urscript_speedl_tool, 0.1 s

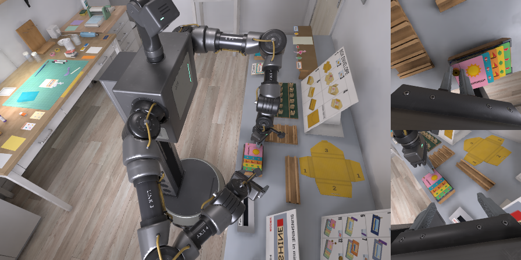R 140 849 381, 48 71 52, 73 1 -68, 98. L 214 945 615, 0 100 0, -72 0 -69, 17. Base. Camera 1018, -9 79 61, 99 12 0

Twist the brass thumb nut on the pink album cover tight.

speedl(in_tool([0.000, 0.000, 0.000, 0.00, 0.00, 0.00]), a=5) # right
rq_move(27) # right
speedl(in_tool([0.000, 0.000, 0.000, 0.00, -0.01, 1.99]), a=5) # left
rq_move(232) # left
set_base([0.000, 0.000, 0.00])
